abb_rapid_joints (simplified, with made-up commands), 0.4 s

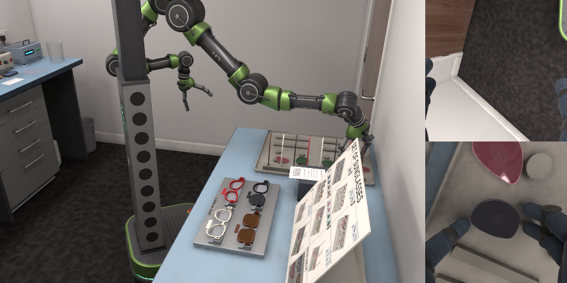R joints 40 40 53 29 -65 130, 618 -616 924, 0 0 -100, -100 -7 0, 56, tips 0 -37 146, 12 36 146, -12 36 147. L joints -3 -46 143 0 -104 -12, 235 192 919, 51 -16 -84, -82 20 -53, 126, tips 0 75 145, 12 -74 147, -12 -74 147. Torso joints 689. Base. Camera -292 -1709 1652, 27 85 -44, 95 -31 -2
T_ROB_R: MoveAbsJ [40.4,40.0,52.9,29.4,-65.1,129.9], v10, fine, tool0;
T_ROB_R: g_MoveTo 56.2;
T_ROB_R: Set_thumb [0.0,-37.2,145.7];
T_ROB_R: Set_index [11.5,35.9,146.4];
T_ROB_R: Set_middle [-11.5,36.3,146.6];
T_ROB_L: MoveAbsJ [-3.1,-46.5,142.7,0.3,-104.1,-11.7], v10, fine, tool0;
T_ROB_L: g_MoveTo 126.1;
T_ROB_L: Set_thumb [0.0,75.2,145.4];
T_ROB_L: Set_index [11.5,-74.1,146.5];
T_ROB_L: Set_middle [-11.5,-74.1,146.5];
Set_torso [689.3];
Set_base [0.0,0.0,0.0];

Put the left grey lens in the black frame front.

T_ROB_R: g_MoveTo 43.9;
T_ROB_R: Set_thumb [0.0,-30.2,145.7];
T_ROB_R: Set_index [11.5,29.1,146.4];
T_ROB_R: Set_middle [-11.5,29.4,146.7];
Set_base [0.1,0.0,0.0];
